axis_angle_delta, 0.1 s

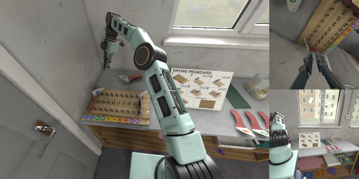R 571 394 300, -22 27 -94, -65 -76 -7, 13. Base. Head 6 49. Camera -2 143 757, 66 7 -75, 10 -99 0

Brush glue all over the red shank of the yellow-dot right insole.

position: 0.0 0.0 0.0
base: 0.1 -2.4 0.0
head: -0.2 -0.1
